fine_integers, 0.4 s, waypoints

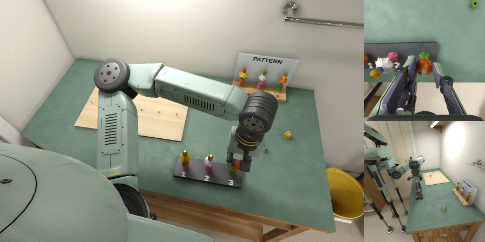R 490 -237 114, 0 0 -100, 0 -100 0, 29. Base. Camera 178 -151 738, 56 15 -82, 22 -97 -2
48954,-23699,11436,-31386,-59,5,2948,0,0,0

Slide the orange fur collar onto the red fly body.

48963,-23716,10133,-31414,-59,-16,0,8,0,0
